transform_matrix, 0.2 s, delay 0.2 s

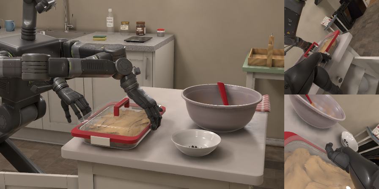R 668 -77 45, -7 -1 -100, 100 2 -7, 0, tips 63 87 74, 21 94 125, 4 94 125, -12 95 122, -29 104 102. L 375 -110 19, 31 4 -95, -88 39 -27, 96, tips 15 12 123, 22 -106 124, 4 -106 125, -12 -106 122, -28 -105 102. Base. Camera 1304 -1358 573, -43 86 -28, 89 45 0
right matrix: -0.021 0.997 -0.068 0.668 1.000 0.021 -0.006 -0.077 -0.005 -0.069 -0.998 0.045; gripper: 0.000; thumb: 0.063 0.087 0.074; index: 0.021 0.094 0.125; middle: 0.004 0.094 0.125; ring: -0.012 0.095 0.122; little: -0.029 0.104 0.102
left matrix: -0.358 -0.882 0.307 0.375 -0.920 0.389 0.042 -0.110 -0.156 -0.267 -0.951 0.019; gripper: 0.096; thumb: 0.015 0.012 0.123; index: 0.022 -0.106 0.124; middle: 0.004 -0.106 0.125; ring: -0.012 -0.106 0.122; little: -0.028 -0.105 0.102
base: 0.000 0.000 0.000

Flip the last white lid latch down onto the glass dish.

right matrix: -0.020 0.997 -0.071 0.659 1.000 0.020 -0.005 -0.078 -0.004 -0.071 -0.997 0.045; thumb: 0.063 0.087 0.073; index: 0.021 0.092 0.125; middle: 0.004 0.089 0.125; ring: -0.013 0.087 0.121; little: -0.029 0.104 0.103
left matrix: -0.357 -0.882 0.307 0.383 -0.921 0.387 0.042 -0.108 -0.156 -0.268 -0.951 0.019; thumb: 0.015 0.013 0.123; index: 0.021 -0.106 0.124; middle: 0.004 -0.105 0.125; ring: -0.012 -0.107 0.121; little: -0.028 -0.104 0.103
